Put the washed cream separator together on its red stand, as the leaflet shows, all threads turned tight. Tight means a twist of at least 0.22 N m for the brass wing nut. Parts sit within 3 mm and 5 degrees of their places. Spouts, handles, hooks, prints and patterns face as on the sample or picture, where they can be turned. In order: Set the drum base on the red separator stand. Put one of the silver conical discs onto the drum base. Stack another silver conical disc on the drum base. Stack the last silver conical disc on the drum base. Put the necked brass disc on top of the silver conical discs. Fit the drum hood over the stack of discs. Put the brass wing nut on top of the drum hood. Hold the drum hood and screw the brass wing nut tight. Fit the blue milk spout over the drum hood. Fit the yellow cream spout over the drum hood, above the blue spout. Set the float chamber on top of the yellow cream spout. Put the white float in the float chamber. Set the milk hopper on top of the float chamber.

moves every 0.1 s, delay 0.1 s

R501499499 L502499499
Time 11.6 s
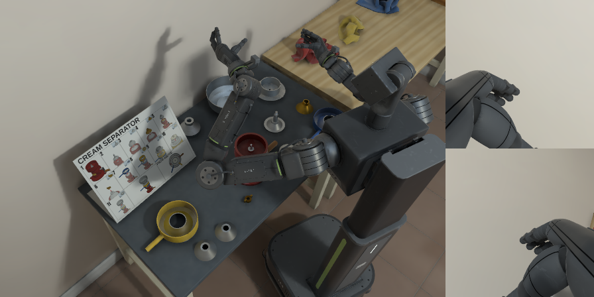C553 R572734560408489537537505593081t513490603i518589604m503590605r489590602l476588586e656791528 L503698516522492597595525480080t513510603i518411604m503411605r489410602l476412586e489762425

hold
Li501500500r500509501l500502501
Lm501500500r500536496l502520506
Li502500500m502500500r502554473l505545497
R502500500 Lr502546457l506552474
Lr502522461l504535460
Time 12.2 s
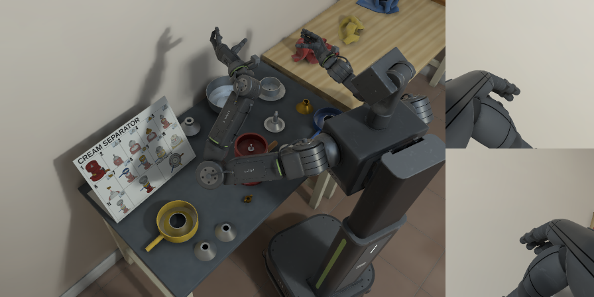C553 R572734560408489537537505593081t513490603i518589604m503590605r489590602l476588586e656791528 L503697516522492597595525480080t513510603i519411604m504411605r489445598l478433591e489762425

Lr501504479
Ll500501486
Lr500500498l501500498
Lr500499497l500499498
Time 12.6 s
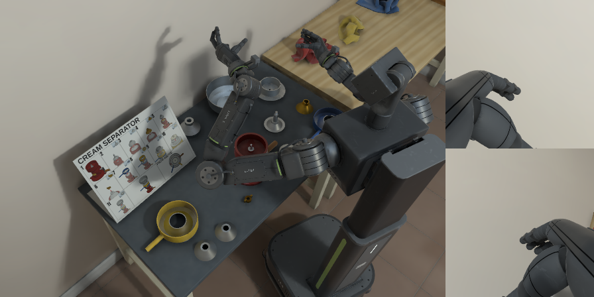C553 R573734560408489537537505593081t513490603i518589604m503590605r489590602l476588586e657791528 L503697516522492597595525480080t513511603i520411604m505411605r492467559l482468552e489762425

Ri501500500r500491501l500498501 Lr500500498l501500499
Rm501500500r500464495l502480506 Lr500500498l500500499
Ri502500500m502500500r502446473l505455497 Ll500500499
Rr502455456l506448474
Rl504465460
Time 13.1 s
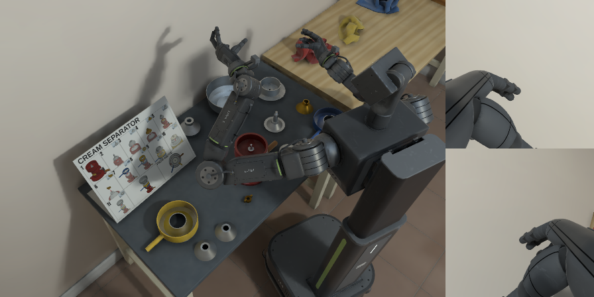C553 R573734560408489537537505593081t513490603i519589604m504590605r489555597l478567591e657791528 L503697516522492597595525480080t513511603i520411604m505411605r492467556l482468551e489762425

Rr501496480
Rl500499486
Ri500499500r500501495l500501495 Li500501500
R503503499500499498500t500506501i500491501m500494500e502503497 L499503497499501501500t500494501i500509501m500506500
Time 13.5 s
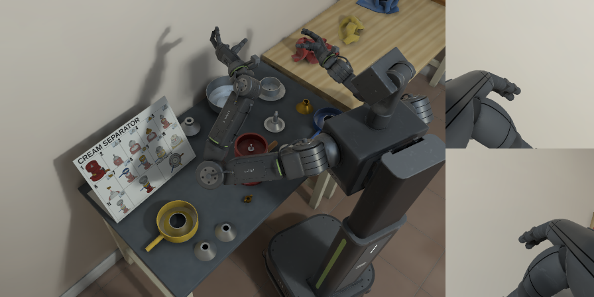C553 R573734560408489537537505593081t513489603i520589604m505590605r492533559l482532552e657791528 L503697516522492597595525480080t513511603i520411604m505411605r492467556l482467550e489762425

R505509500501498496500t500511501i500486501m500488500e505508492 L496510494496502502500t500489501i500514501m500512500
R508518501501496491500t500511501i500486501m500488500e516509491 L490520489492503504500t500489501i500514501m500512500
R511527501502494487500t500512500i500488500m500488500e530505493 L485530483489504506500t500488500i500512500m500512500
R513534502502493482500t500512500i500489500m500488500 L482537479485506507500t500488500i500511500m500512500e509496439
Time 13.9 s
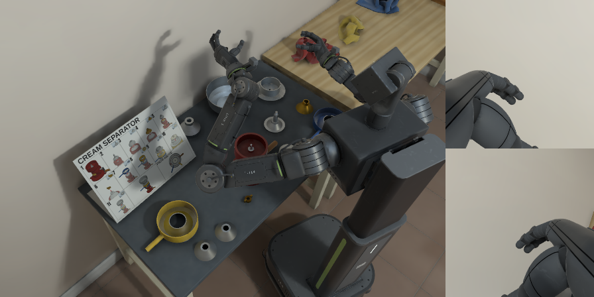C553 R573737560407493536535503593066t513499604i520576605m505580605r492534555l482533550e658793526 L502700514524496597594526478066t513501604i520424605m505421605r492467556l482467550e489761419

R515539503502492479500t500513500i500491500m500488500 L480542477483507509500t500487500i500511500m500512500
R516541504502491478500t500506500i500495500m500495500 L479545477481508509500t500487500i500505500m500512500
R516543504502490477500t500504500i500497500m500495500 L477547476481508510500t500496500i500505500m500505500
R515543504502490477500t500499500i500499500m500499500e546481500 L476548475481508510500t500497500m500505500
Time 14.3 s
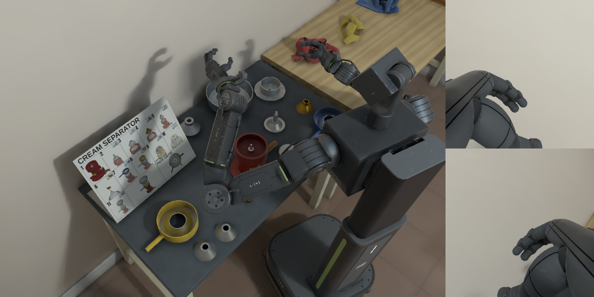C553 R577749561405512528527494596041t513512605i520565606m505567605r492534555l482533550e672792525 L495714508530515594590529466039t513487605i520436606m505435605r492467556l482467550e492763402

R515543503502490477500t501512499i500493499m500493499r500500499l500500499e541478500 L476548475481508510500t500501500i500501500m500501500
R515542503502491477500t500502500i500499500m500498500r500499500l501500500e537477501 L477547475481509510500t501488498i500506499m500507498r500499498l500500499
R515542504502491477500t500510499i500496499m500495499r500500499 L477547476480509510500t500498500i500501500m500501500r500500499l501500500
R514542504502491477500t499497500i500503500m500501500r500500501 L477547476480509510500t500491499i500505499m500505499r500500499l500500499
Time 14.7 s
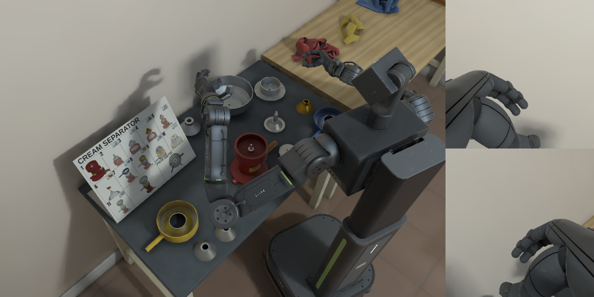C553 R582764562408535518514487598031t513518604i520560605m505562605r492534555l482533550e686786525 L487731500536538585583529452032t513484604i520439605m505439605r492466556l482467550e498770394

R514542504502490477500 L477548476480508510500t499503501i500498500m500498501r500500501l500500501
R514542503502490477500 L477548476480508510500
R514543503502490477500 L476549476480508510500
R514542503502491478500 L477547477481508510500t500502500
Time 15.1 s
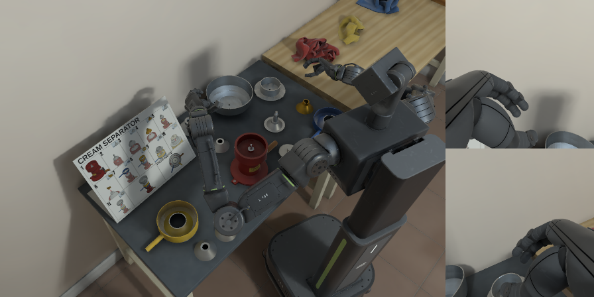C553 R586779563419557510499483598034t512516604i520563605m505563605r492534556l483533550e694780525 L479747492538559571575526439027t513480605i520441605m505441605r492466555l482467550e502774390

R513540503502492479500 L479544479483507509500
R511534502502493483500 L483536482486506508500l500500499
R509526501501494487500e503492503 L487527486489505506500
R506516501501496491500 L492517491492503504500
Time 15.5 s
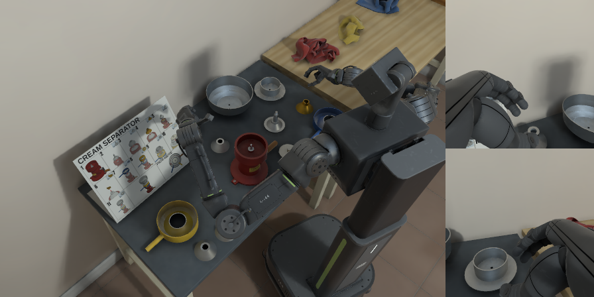C553 R590792563434575504486482597035t512515604i520563605m505563605r492534556l483533550e697777525 L472762484536575555567520429030t512482605i520440605m505440605r492466556l482467551e503774388

R503508500
L500503498
hold
hold
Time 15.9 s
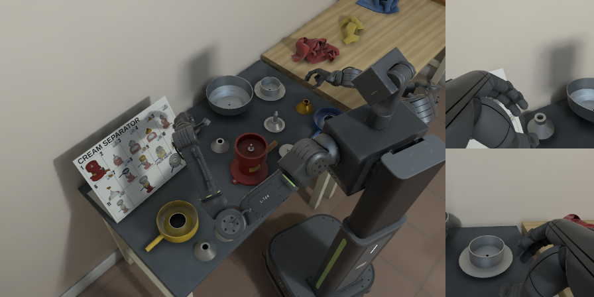C553 R592797564439580502481483597035t512515604i520563605m505563605r492534556l483533550e697775526 L470767482535580549564517425030t512482605i520440605m505440605r492466556l482467550e503774388

L501499499
hold
hold
R502499499
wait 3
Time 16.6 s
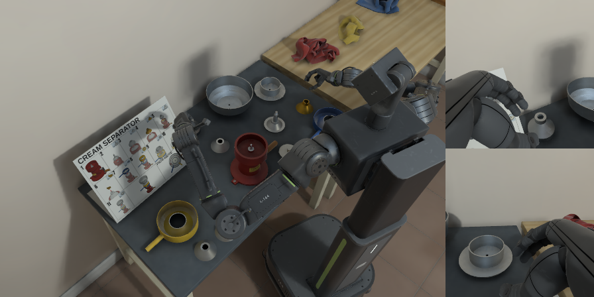C553 R592797564440580502481483597035t512515604i520563605m505563605r492534556l483533550e697775526 L470767482535580549565517426030t512482605i520440605m505440605r492466556l482467550e503774388

hold
R501497499e500497500 L501496499e500495499
R501490499e500490500 L501490499e500489499
R501480499e500481500 L501480499e500480499
R501472500e499474501 L502472499e499473500
R501467500e499471501 L502466499e498469500
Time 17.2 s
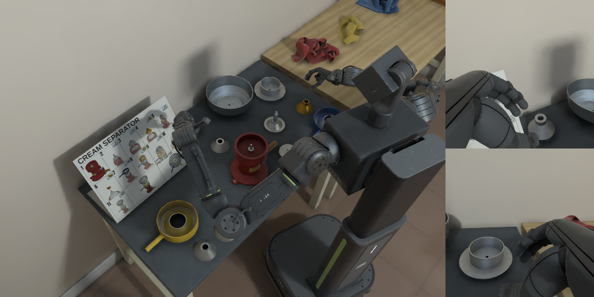C553 R592794564440580502481483597035t512515604i520563605m505563605r492534556l483533550e697772526 L470765482535580549565517426030t512482605i520440605m505440605r492466556l482467550e503771387

R501466500e499470501 L502466500e498469501
R501470499e500471500 L501470500e499470500
R501478499e500475499 L501478500e501475500
hold
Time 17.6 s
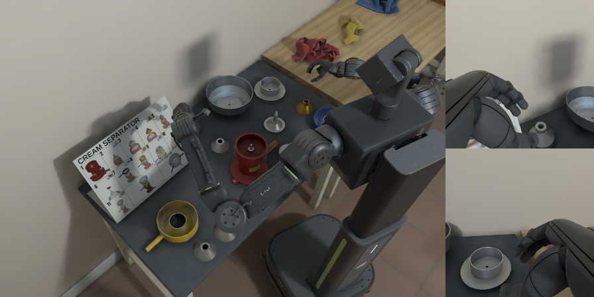C553 R592783564440580502481483597035t512515604i520563605m505563605r492534556l483533550e697761526 L470753482535580549564517426030t512482605i520440605m505440605r492466556l482467550e503759387

hold
hold
hold
R497502497499497500500
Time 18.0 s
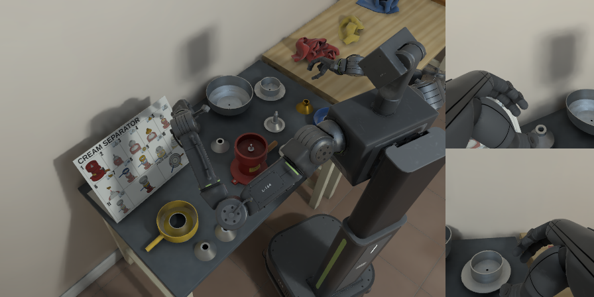C553 R592781564440580502481483597035t512515604i520563605m505563605r492534556l483533550e697759526 L470751482535580549565517426030t512482605i520440605m505440605r492466556l482467550e503757387

R491506494499494500500
R483511490497489500500
R477516487496484499500
R471519485495480499500
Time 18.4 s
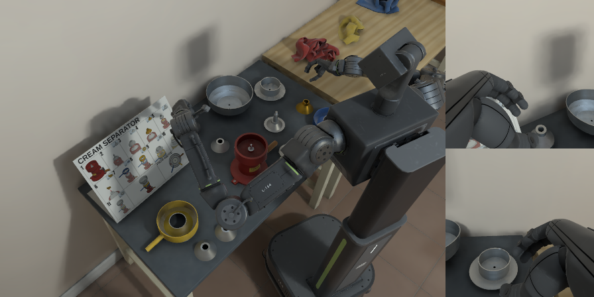C553 R589784562440580496474485595035t512515604i520563605m505563605r492534556l483533550e696760526 L470751482535580549565517426030t512482605i520440605m505440605r492466556l482467550e503757387

R469521484495478499500
R467522483495477499500
R466523482495477499500
R466523482495477499500
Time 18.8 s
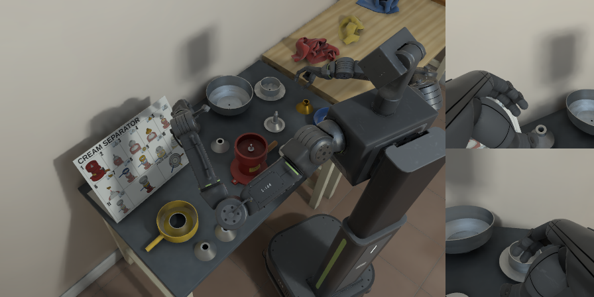C553 R578791556444580478451491587035t512515604i520563605m505563605r492534556l483533550e690761529 L470751482535580549565517426030t512482605i520440605m505440605r492466556l482467550e503757387

R466523482495477500500
R466523482494477500500
R467524482494477499500
R471526482495479499500
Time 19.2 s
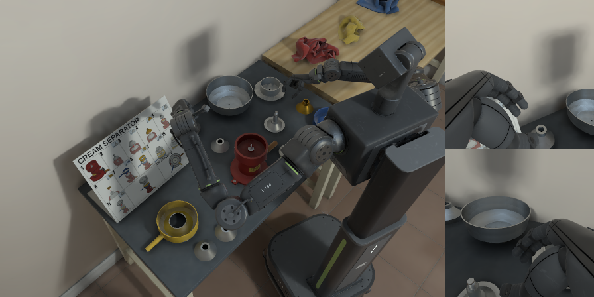C553 R567799549453578459430496572035t512515604i520563605m505563605r492534556l483533550e679762534 L470751482535580549565517426030t512482605i520440605m505440605r492466556l482467550e503757387

R477528483496482499500e465506504
R484526485497487500500e474508500
R490522488
R495514492
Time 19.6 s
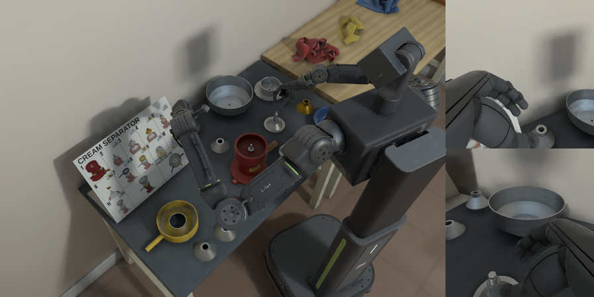C553 R560808544463576447418500557035t512515604i520563605m505563605r492534556l483533550e668763536 L470751482535580549565517426030t512482605i520440605m505440605r492466556l482467550e503758387

hold
R501502498
hold
hold
hold
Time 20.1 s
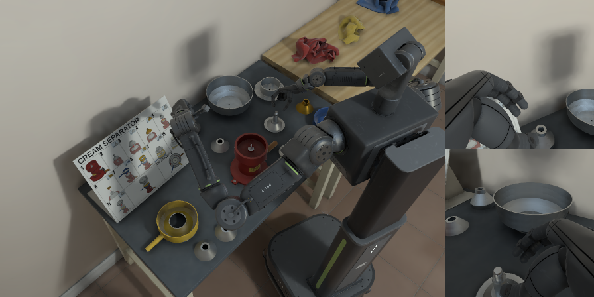C553 R559810543464576446417500556035t512515604i520563605m505563605r492534556l483533550e666765535 L470751482535580549565517426030t512482605i520440605m505440605r492466556l482467550e503758387

R499507496
R497515492501500500500
R495522489
R494524488
R495522489
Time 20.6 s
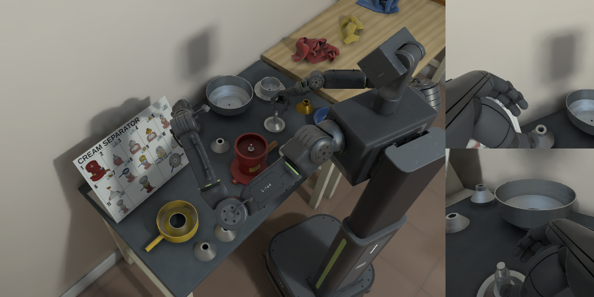C553 R558814541464577447417500556035t512515604i520563605m505563605r492534556l483533550e664767534 L470751482535580549565517426030t512482605i520440605m505440605r492466556l482467550e503758387

R496517491
R498510495
hold
R501501499
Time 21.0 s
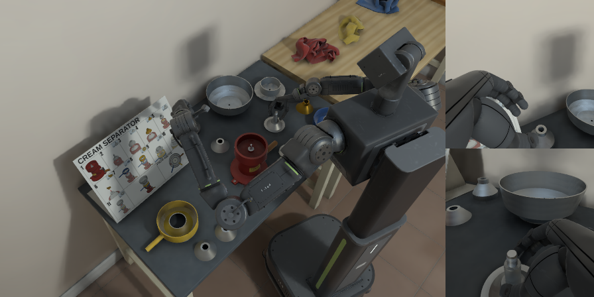C553 R556820538464577447417500556035t512515604i520563605m505563605r492534556l483533550e662770532 L470751482535580549565517426030t512482605i520440605m505440605r492466556l482467550e503757387

hold
hold
Rt500505500i500496500m500496500
hold
Rt500505500i500496500m500496500
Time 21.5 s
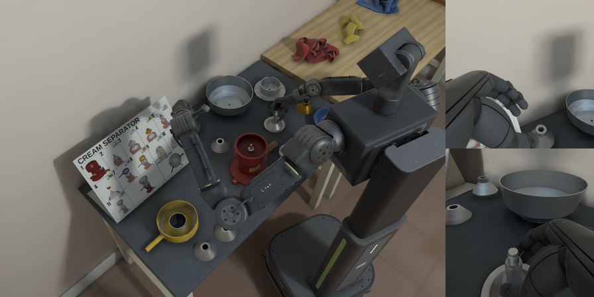C553 R556821538464577447417500556032t512517604i520561605m505561605r492534556l483533550e662770532 L470751482535580549565517426030t512482605i520440605m505440605r492466556l482467550e503757387

Rt500504500i500496500m500496500
Rt500504500i500496500m500496500
Ri500496500m500496500
Rt500504500i500496500m500496500
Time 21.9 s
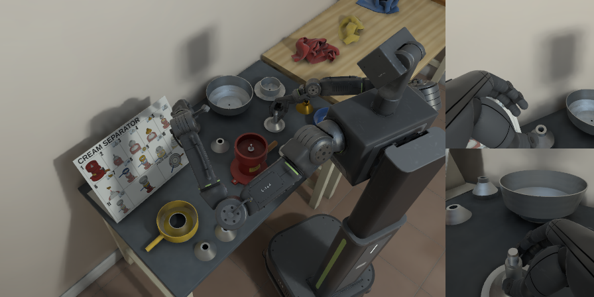C553 R556821538464577447417500556022t512522604i520556605m505556605r492534556l483533550e662770532 L470751482535580549565517426030t512482605i520440605m505440605r492466556l482467550e503757387

Rt500504500i500496500m500496500
Rt500499500i500496500m500496500
Ri500496500m500496500
Rt500501500i500499500m501500500
Rt501510498i499497499m500497499r500500499l500500499
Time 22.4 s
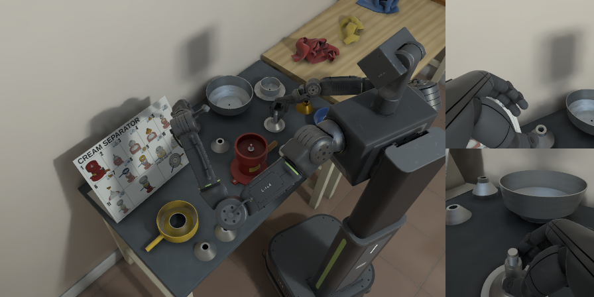C553 R556821538464577447417500556017t512522605i520552605m505552605r492534556l483533550e662770532 L470751482535580549565517426030t512482605i520440605m505440605r492466556l482467550e503757387

Rt502519495i499494498m500494497r500500497l500500498
Rt502524491i498490496m499490495
R501495500t502522492l501500498
R501488500t502522492i498489496m499489495r500500498l501500498
R500476499r500500498
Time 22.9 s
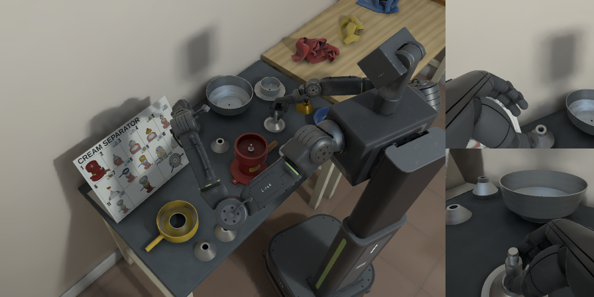C553 R556821538464577447417500556013t512526604i519551605m505552605r492534553l482533548e662770532 L470751482535580549565517426030t512482605i520440605m505440605r492466556l482467550e503758387

R500464496i499489496r500500498l500500498
R497455490r500500498l500500498
R494451482
R489451473r500500498l500500498e495486509
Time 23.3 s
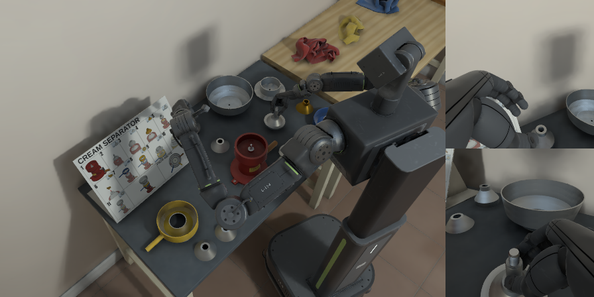C553 R555812537464577447417500556013t512525604i519551605m505552605r492534551l482533546e664767534 L470751482535580549565517426030t512482605i520440605m505440605r492466556l482467550e503758387

R485450465e490488508
R483450460
R481451457r500501498l500501499
R480452455
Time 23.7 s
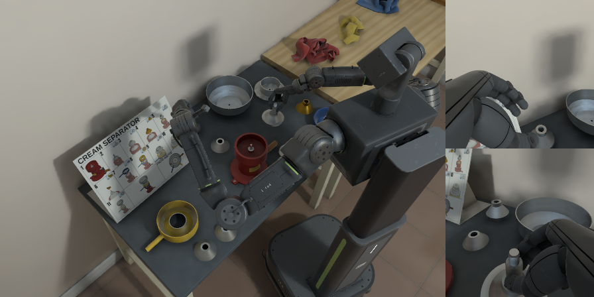C553 R551796527464577447417500556013t512525604i520551605m505551605r492533549l482533544e661763537 L470751482535580549565517426030t512482605i520440605m505440605r492466556l482467550e503758387

R479454453
R479456452
R477458451
R476463449t504522492r500501499l500501500
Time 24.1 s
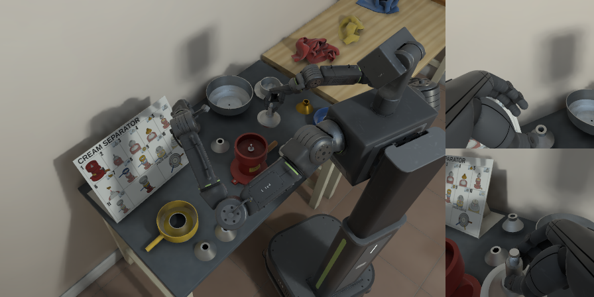C553 R543782513464577447417500556013t512525604i520551605m505551605r492534548l482534543e652762537 L470751482535580549565517426030t512482605i520440605m505440605r492466556l482467550e503757387

R474469446e449494492
R472475445e448495488
R472482445e448496484
R474488450
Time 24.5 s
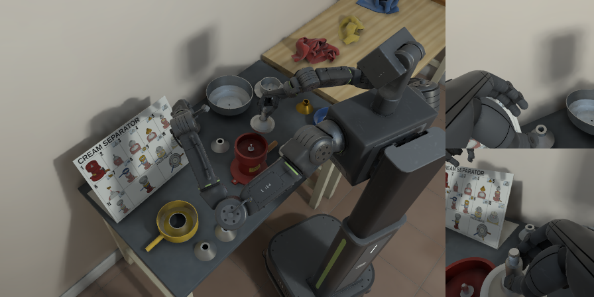C553 R535771496464577447417500556013t512525604i520551605m505551605r492535547l482535543e637760535 L470751482535580549565517426030t512482605i520440605m505440605r492466556l482467550e503758387

R478495457
R484503467
R489512477
R494519486
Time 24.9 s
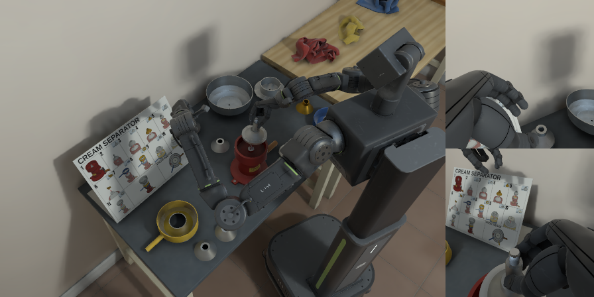C553 R526769481464577447417500556013t512525604i520551605m505551605r492535547l482535543e623761529 L470751482535580549565517426030t512482605i520440605m505440605r492466556l482467550e503758387

R498521493
R500517497
hold
hold
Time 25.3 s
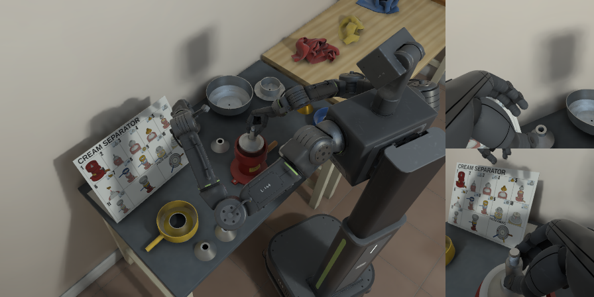C553 R524776478464577447417500556013t512525604i520551605m505551605r492535547l482535543e622764526 L470751482535580549565517426030t512482605i520440605m505440605r492466556l482467550e503757387

R502500499
hold
hold
hold
